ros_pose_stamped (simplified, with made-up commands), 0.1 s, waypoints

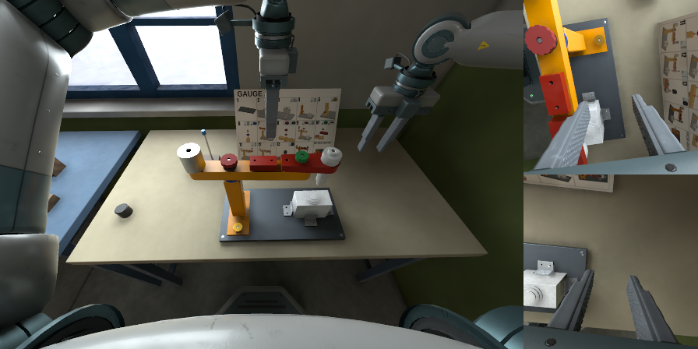R 531 -329 219, 0 0 -100, -3 -100 0, 46. L 511 -22 310, 0 -1 -100, 100 1 0, 58. Base. Head 0 50. Camera 133 -2 566, 64 0 -77, 0 -100 0
right_pose: {position: {x: 0.5309, y: -0.3291, z: 0.2188}, orientation: {x: -1.000, y: 0.014, z: 0.000, w: 0.002}}
right_gripper: {position: 0.0458}
left_pose: {position: {x: 0.5106, y: -0.0222, z: 0.3099}, orientation: {x: 0.704, y: 0.710, z: -0.002, w: 0.002}}
left_gripper: {position: 0.0581}
base: {forward: 0.0000, left: 0.0000, turn_left: 0.000}
head: {pan: 0.001, tilt: 0.871}

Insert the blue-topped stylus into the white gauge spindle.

right_pose: {position: {x: 0.5307, y: -0.3293, z: 0.2189}, orientation: {x: -1.000, y: 0.014, z: 0.004, w: 0.001}}
left_pose: {position: {x: 0.5537, y: 0.0487, z: 0.2940}, orientation: {x: 0.703, y: 0.711, z: -0.001, w: 0.002}}
base: {forward: -0.0001, left: 0.0000, turn_left: 0.000}
head: {pan: 0.000, tilt: 0.871}
